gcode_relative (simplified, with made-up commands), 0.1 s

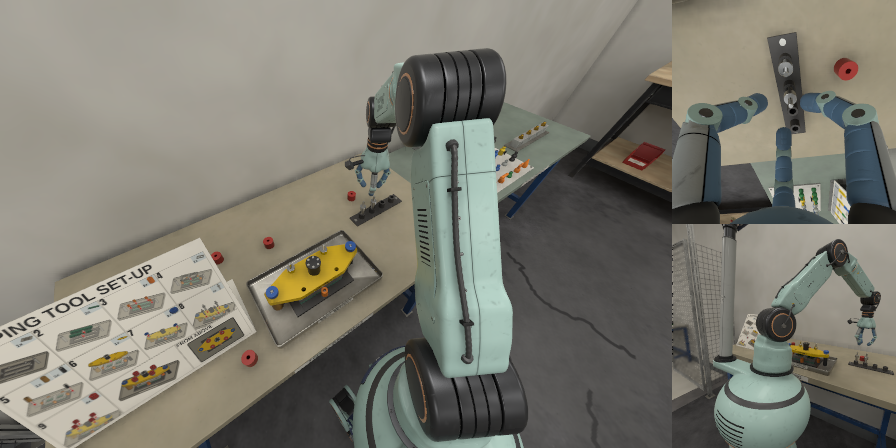R 475 -284 153, 0 0 -100, 77 -63 0, 39, tips 0 -27 146, 24 13 146, -24 13 146. Base. Camera 35 166 694, 53 -37 -77, -57 -82 0

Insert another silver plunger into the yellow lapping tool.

G91 G1 X1.9 Y-7.7 Z-9.0 A-0.2 B0.1 C-0.7 S38.8
